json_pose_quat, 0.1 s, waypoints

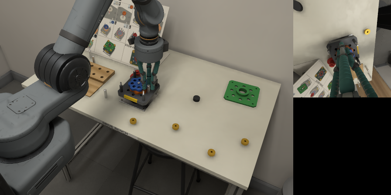R 553 -74 91, 0 0 -100, -90 -44 0, 21. Base. Camera -147 -461 781, 63 36 -69, 49 -87 0
{"arm": {"position": [0.553, -0.074, 0.091], "rotation": [0.000, -0.850, 0.527, 0.000], "gripper": 0.021}, "base": [0.000, 0.000, 0.000]}

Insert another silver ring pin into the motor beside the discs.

{"arm": {"position": [0.553, -0.073, 0.094], "rotation": [0.003, -0.848, 0.530, 0.002], "gripper": 0.022}}
